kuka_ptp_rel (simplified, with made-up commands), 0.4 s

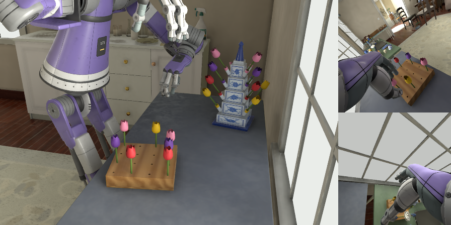R joints 105 64 -53 84 -115 92 -154, 538 -430 526, 0 0 -100, 97 -26 0, 96, tips 15 -12 123, 21 106 124, 4 106 125, -13 107 122. L joints 46 33 -43 119 74 -73 -31, 337 -5 235, -4 -17 -98, -1 99 -17, 36, tips 15 -21 124, 24 -72 125, 7 -73 126, -10 -41 66. Torso joints 495. Base. Camera 836 -944 622, -43 81 -40, 88 47 1

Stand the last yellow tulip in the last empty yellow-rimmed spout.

R: PTP_REL {A1 0.02, A2 -0.01, A3 0.00, A4 0.10, A5 -0.02, A6 0.06, A7 0.08}
L: PTP_REL {A1 2.93, A2 -10.54, A3 -10.53, A4 -9.60, A5 -7.80, A6 -0.97, A7 -4.96}
